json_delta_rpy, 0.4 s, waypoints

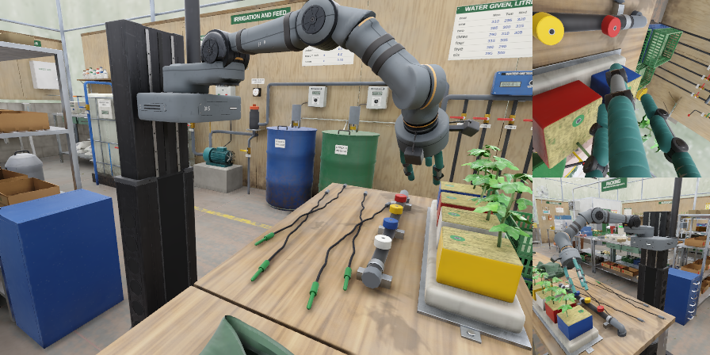R 735 140 154, 13 73 -67, -79 48 37, 52. Base. Camera 724 -691 320, -46 85 -25, 87 49 2

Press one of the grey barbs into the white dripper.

{"arm": {"position": {"x": -73.9, "y": 9.7, "z": 15.0}, "rotation": {"roll": -0.1, "pitch": -0.1, "yaw": 0.0}}}
